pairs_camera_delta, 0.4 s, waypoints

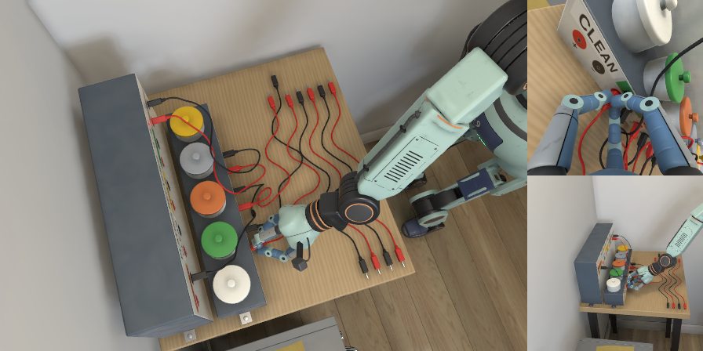R -11 144 986, -73 41 55, -55 -83 -11, 2, tips 0 -13 145, 1 0 139, -12 6 145. Camera 1026, -2 -33 -94

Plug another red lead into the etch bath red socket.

position x=+7 y=-4 z=-1 rotation rx=-0.1 ry=-0.2 rz=+0.2 grip=+2 thumb thumb_x=+0 thumb_y=-2 thumb_z=+0 index index_x=+2 index_y=+1 index_z=+0 middle middle_x=-2 middle_y=+1 middle_z=+0
